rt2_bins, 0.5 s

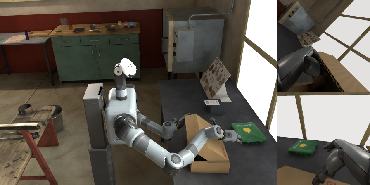R 706 -25 156, 16 57 -81, 99 -14 10, 96, tips 16 -12 122, 29 104 124, 6 107 125, -18 107 121. L 549 158 170, 97 -24 -4, -25 -95 -17, 0, tips 16 -39 123, 24 -54 125, 6 -53 124, -13 -50 119. Base. Camera 191 -1305 1210, -3 87 -48, 100 1 -4

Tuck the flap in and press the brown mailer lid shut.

0 127 130 127 128 130 136 0 128 128 128 128 128 128 128 128 128 128 128 128 128 128 128 128 128 128 255 128 128 128 128 128 128 128 128 128 128 128 128 128 128 128
